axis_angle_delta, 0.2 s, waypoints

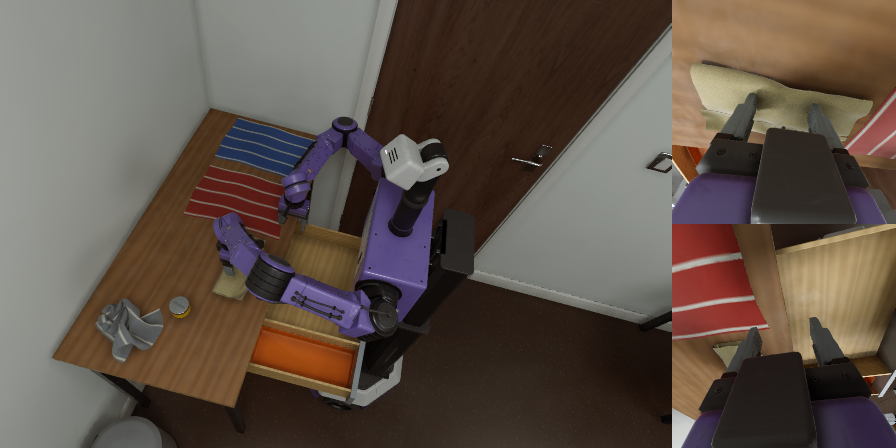R 372 -124 200, 0 1 -100, -100 1 0, 70. L 522 53 148, 0 0 -100, -1 -100 0, 74. Base. Camera 215 655 1365, 1 -58 -82, -97 -21 14

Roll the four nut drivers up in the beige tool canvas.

right position: 0.1 0.0 0.0
left position: 0.5 0.0 -0.2; rotation: -0.79 -0.46 -0.40 0.2
base: 0.0 0.0 0.0
